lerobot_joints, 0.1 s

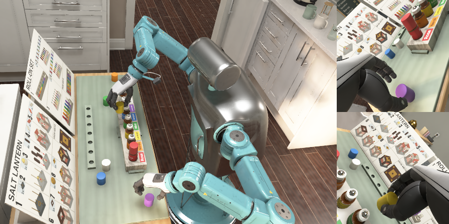R joints 139 24 -88 108 84 -78 68, 522 -9 169, 6 2 -100, 94 34 6, 25, tips 16 26 124, 21 66 125, 4 66 126. L joints 102 96 -66 129 100 -64 5, 454 340 72, 6 -4 -100, -86 51 -7, 49, tips 15 -15 124, 21 -79 126, 4 -79 125. Torso joints 136. Base. Camera 642 880 996, -25 -69 -68, -97 22 13
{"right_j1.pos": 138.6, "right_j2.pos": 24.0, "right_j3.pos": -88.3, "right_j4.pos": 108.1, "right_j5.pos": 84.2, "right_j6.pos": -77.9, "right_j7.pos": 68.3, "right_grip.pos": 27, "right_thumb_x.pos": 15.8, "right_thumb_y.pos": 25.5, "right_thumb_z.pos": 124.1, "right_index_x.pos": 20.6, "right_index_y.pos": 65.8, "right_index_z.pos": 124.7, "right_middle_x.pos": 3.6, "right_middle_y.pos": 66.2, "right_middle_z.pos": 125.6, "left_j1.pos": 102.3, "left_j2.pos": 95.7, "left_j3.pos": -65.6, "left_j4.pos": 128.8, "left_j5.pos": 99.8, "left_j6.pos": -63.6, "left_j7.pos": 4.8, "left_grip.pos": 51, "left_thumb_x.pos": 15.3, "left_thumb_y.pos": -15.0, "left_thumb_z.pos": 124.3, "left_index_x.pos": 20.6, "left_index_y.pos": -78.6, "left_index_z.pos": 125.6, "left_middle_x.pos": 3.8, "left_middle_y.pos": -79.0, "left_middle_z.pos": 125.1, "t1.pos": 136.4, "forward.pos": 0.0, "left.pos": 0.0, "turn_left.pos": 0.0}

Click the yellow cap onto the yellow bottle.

{"right_j1.pos": 140.3, "right_j2.pos": 16.5, "right_j3.pos": -88.2, "right_j4.pos": 107.4, "right_j5.pos": 84.2, "right_j6.pos": -78.7, "right_j7.pos": 75.3, "right_grip.pos": 11, "right_thumb_x.pos": 15.8, "right_thumb_y.pos": 39.5, "right_thumb_z.pos": 121.1, "right_index_x.pos": 20.6, "right_index_y.pos": 58.8, "right_index_z.pos": 122.7, "right_middle_x.pos": 3.9, "right_middle_y.pos": 60.8, "right_middle_z.pos": 123.8, "left_j1.pos": 102.4, "left_j2.pos": 95.7, "left_j3.pos": -65.5, "left_j4.pos": 128.8, "left_j5.pos": 99.8, "left_j6.pos": -63.7, "left_j7.pos": 4.9, "left_grip.pos": 51, "left_thumb_x.pos": 15.3, "left_thumb_y.pos": -15.1, "left_thumb_z.pos": 124.3, "left_index_x.pos": 20.4, "left_index_y.pos": -78.5, "left_index_z.pos": 125.6, "left_middle_x.pos": 3.8, "left_middle_y.pos": -79.1, "left_middle_z.pos": 125.1, "t1.pos": 136.1, "forward.pos": -0.1, "left.pos": -0.2, "turn_left.pos": 0.0}
